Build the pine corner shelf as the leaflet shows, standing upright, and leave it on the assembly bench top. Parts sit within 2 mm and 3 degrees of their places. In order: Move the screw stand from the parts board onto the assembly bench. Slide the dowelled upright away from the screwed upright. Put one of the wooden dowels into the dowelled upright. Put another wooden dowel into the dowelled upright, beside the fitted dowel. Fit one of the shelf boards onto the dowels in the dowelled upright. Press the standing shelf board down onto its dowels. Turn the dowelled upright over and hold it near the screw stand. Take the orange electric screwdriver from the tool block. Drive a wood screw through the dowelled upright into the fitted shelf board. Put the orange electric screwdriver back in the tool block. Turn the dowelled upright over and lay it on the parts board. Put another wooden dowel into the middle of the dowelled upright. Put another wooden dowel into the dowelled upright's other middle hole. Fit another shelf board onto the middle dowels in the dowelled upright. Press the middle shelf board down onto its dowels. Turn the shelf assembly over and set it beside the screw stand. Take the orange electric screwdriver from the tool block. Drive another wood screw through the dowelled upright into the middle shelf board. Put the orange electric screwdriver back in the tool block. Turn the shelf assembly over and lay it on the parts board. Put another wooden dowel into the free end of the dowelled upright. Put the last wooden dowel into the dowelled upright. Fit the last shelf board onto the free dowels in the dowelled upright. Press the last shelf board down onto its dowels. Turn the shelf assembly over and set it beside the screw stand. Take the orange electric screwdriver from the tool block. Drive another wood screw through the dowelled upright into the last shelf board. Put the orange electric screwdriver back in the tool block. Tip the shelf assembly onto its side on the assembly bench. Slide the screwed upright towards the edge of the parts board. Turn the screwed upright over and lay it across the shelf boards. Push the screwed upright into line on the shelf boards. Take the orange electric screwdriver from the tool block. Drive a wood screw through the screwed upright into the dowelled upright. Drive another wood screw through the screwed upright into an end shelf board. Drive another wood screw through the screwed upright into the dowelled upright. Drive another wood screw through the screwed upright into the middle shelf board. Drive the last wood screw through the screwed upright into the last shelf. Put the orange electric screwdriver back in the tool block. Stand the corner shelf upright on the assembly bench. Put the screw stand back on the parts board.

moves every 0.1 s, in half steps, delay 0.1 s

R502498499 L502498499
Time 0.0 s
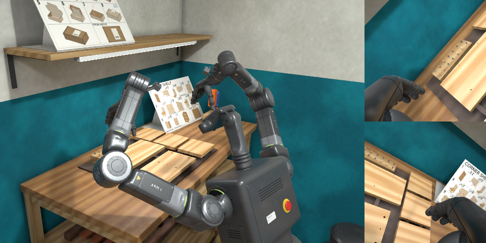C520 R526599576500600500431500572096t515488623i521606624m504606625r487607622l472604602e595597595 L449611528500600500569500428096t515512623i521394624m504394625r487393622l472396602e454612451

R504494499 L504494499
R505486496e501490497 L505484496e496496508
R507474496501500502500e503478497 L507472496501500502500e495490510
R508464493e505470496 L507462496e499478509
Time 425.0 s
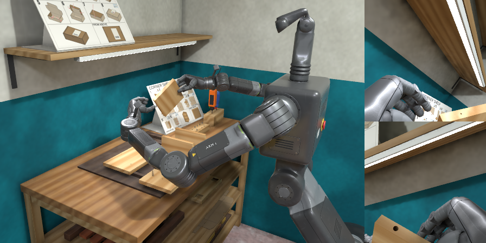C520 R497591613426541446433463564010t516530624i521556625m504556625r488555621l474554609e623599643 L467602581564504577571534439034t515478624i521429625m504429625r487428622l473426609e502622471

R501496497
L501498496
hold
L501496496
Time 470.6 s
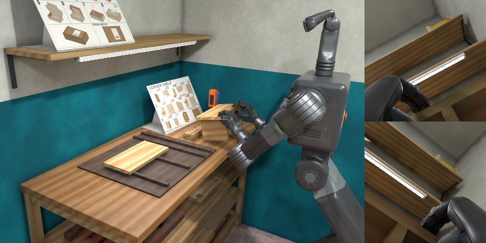C520 R580635678410504544496400501009t515538621i522562624m506562624r490543556l478542550e668596669 L556635636426502567502600500009t515462621i522437624m506439625r490457556l478458551e565638531

R524526483504500505500e506528492 L522528484e527516497
R512516492 L511518490501500502500e520512495
hold
R496498499 Li499514495
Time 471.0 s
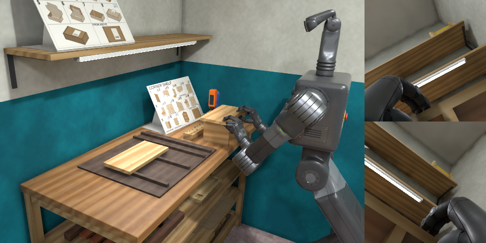C520 R585640675410499544500400498009t515537621i522561623m506561623r490543556l478542550e669602667 L561640633426498567499600502009t514463622i522439623m506439624r490457556l478458551e570642530

L496500499
hold
R499496498501500502500 L499498498500500500500
hold
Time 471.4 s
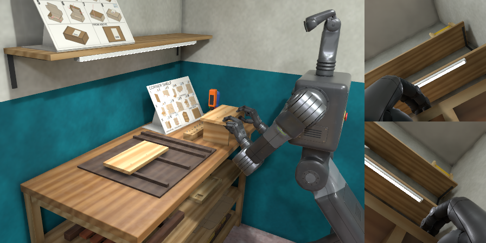C520 R585640675410499544500400498009t515537621i522561623m506561623r490543556l478542550e668602667 L561640633426497567498600502009t514463622i523439623m506439624r490457556l478458551e570642530

hold
L497498499
Rt505538478i499484493m499478487 Lt505460475i499513495m499525485
R497500499499500498500t502520492i500492497m499489495 L497500499t502479491i499506498m499513494
R497500499499500496500t500499500i499500500m501500500 L497502499499500498500t500501500i499500500m500501500
Ri499501500m501501500 Li500499500m501499500
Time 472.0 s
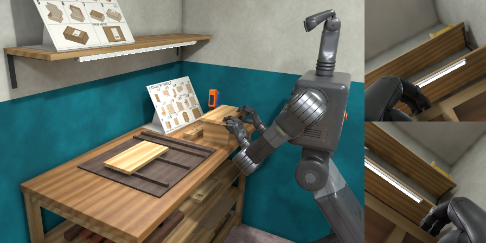C520 R585640675410498544501400498010t514536622i523561623m505561623r490543556l478542550e668602667 L561640633426497567498600502010t514464622i523439623m505439624r490457556l478458551e570642530

Rt500499499i499502500m501501500 L497500499t500501500i500498500m501499500
Rt500499499i500502500m500502500 L497500499499500498500t500501500i500498500m500499500
Rt500498500i500503500m500503500 Lt500503500i500497500m500498500
Rt500487502i501511502m500511501r500499502l500499501 Li500497500m500498499
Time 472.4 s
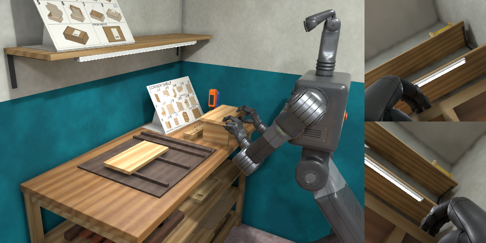C520 R585640675410499544500400498015t515533622i522564623m506563624r490543556l478542550e669602667 L561640633426498567499600502015t514466622i523436623m506436625r490457556l478458551e570642530

Rt500482502i501518502m500516501r500498506l501498505 Li500499500m500498499
Rt500479502i501522502m500519501r500499505l500498504 Li500501500
Rt500485501i501515501r500499503l501498506 Lt500503500r500501502l500501501
Ri500506500r500498504 Lt501504501i501500501m500499501r500501504l500502504
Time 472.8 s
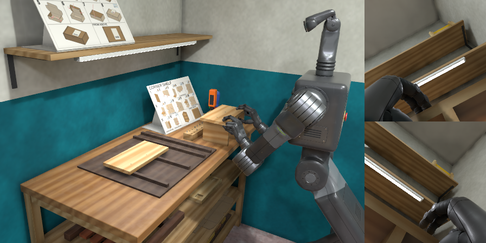C520 R585640675410499544500400498048t514517624i523581625m506579625r490541560l478540554e669602667 L561640633426498567499600501020t514469622i523434623m506434624r490457556l478458551e570642530

Ri500499499l501500504 Lt501505502l501502506
Rt501499500r500499503l500500502 Li501498502r500501506l501501503
Ri500498500r500500502l500500502 Lm500499501l500500502
Lr500500503l500500502
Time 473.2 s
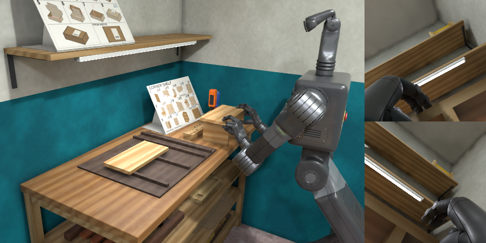C520 R585640675410500544500400498062t515508624i524586625m506585625r490539564l479539559e669602667 L561640633426498567499600501025t515474624i524434625m506433625r490459560l478460556e570642530

Rr500501501 Lr500500502
R501498497r500501501 Lr500500502
Ll501500502
R516498490 Lr500500502
R537498479 Lr500501501
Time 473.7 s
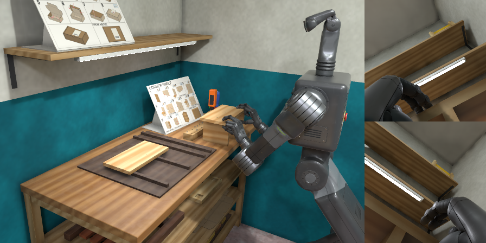C520 R585640675410499544500400498061t515508624i524585625m506585625r490540566l478539560e669602667 L561640633426498567499600502027t515474624i524433626m506432625r490459565l478460558e570642530

R559494469497502497500e549488494 Ll500501501
R570486463493502492500 L501496497
R551474476488504485500
R513464495483508476500
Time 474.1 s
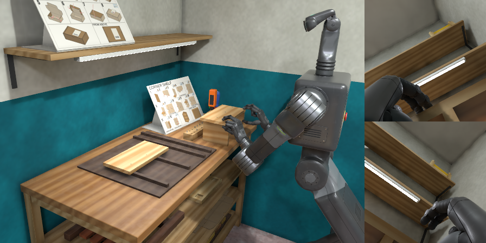C520 R596639670411503545497400501061t515508624i524585625m506585625r490540566l478539560e678599667 L561640633426498567499600502027t515474624i524433626m506432625r490460566l478461560e570641530

R482458510480510471500
R471456514478510472500
R469456515478508472500 L497498499
R470456517477508470500
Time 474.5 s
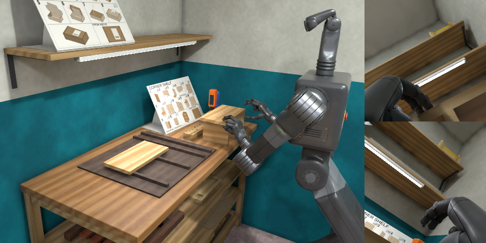C520 R596632671417526549479404516061t515508624i524585625m506585625r490540566l478539560e688587666 L561640633426498567499600502027t515474624i524433626m506432625r490460566l478461560e570642530

R470454517477510470500
R470456517477510470500
R468456517477510470500
R468456517479510469500 L497498499
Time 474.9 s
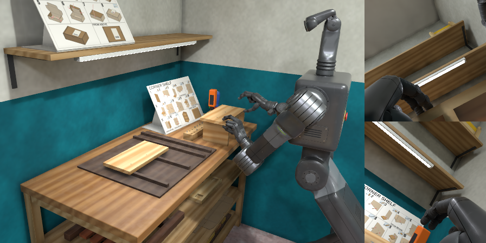C520 R590624675429552547460415534061t515508624i524585625m506585625r490540566l478539560e696578663 L561640633426498567499600502027t515474624i524433626m506432625r490460566l478461560e570642530

R468458517479510469500
R470458519477510470500 L497496499
R468458517477510470500
R466460518477510470500
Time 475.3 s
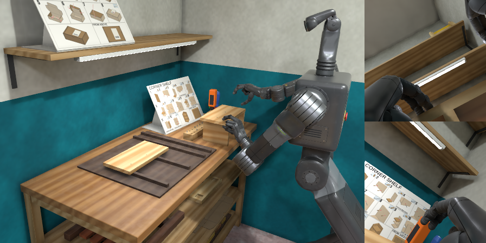C520 R584616678446573542446431549061t515508624i524585625m506585625r490540566l478539560e697576662 L561640633426498567499600502027t515474624i524433626m506432625r490460566l478461560e570641530

R465464522476508468500
R464464529476506468500
R459470540476502468500
R453478554478496467500
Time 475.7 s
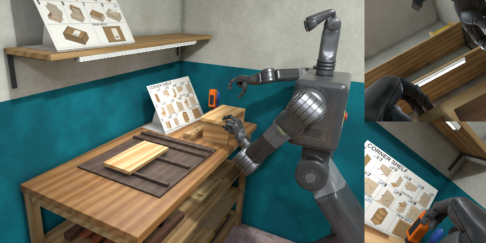C520 R578609683466589531437454562061t515508624i524585625m506585625r490540566l478539560e688577667 L561639633426498567499600502027t515474624i524433626m506432625r490460566l478461560e570641530

R447490573480486471500
R443502587483478476500e427494516 L499496498
R444510595485474480500e424490513
R447514598487474479500e408492510
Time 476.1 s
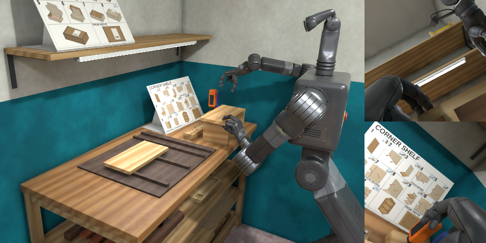C520 R568607697483598515424478561061t515508624i524585625m506585625r490540566l478539560e672577671 L561639633426498567499600501027t515474624i524433626m506432625r490460566l478461560e570641530

R451514591488476483500
R457512578491478486500
R464510567494482487500
R471508557494484489500
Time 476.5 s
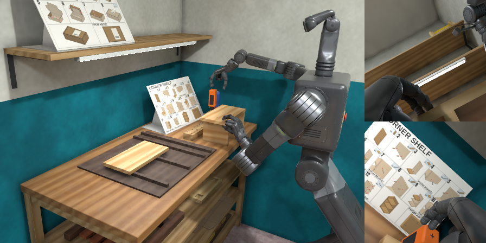C520 R557610716494600502413494548061t515508624i524585625m506585625r490540566l478539560e652576672 L560639633426498567499600501027t515474624i524433626m506432625r490460566l478461560e569642530

R476506546495486491500 L501496497
R485506530497492492500
hold
R504498501502500499500
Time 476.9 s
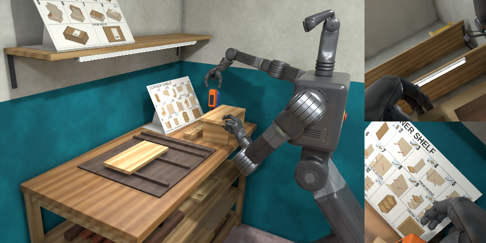C520 R552612726501600497408502539061t515508624i524585625m506585625r490540566l478539560e631574668 L560639633426498567499600501027t515474624i524433626m506432625r490460566l478461560e569642530

hold
R504498499
hold
hold
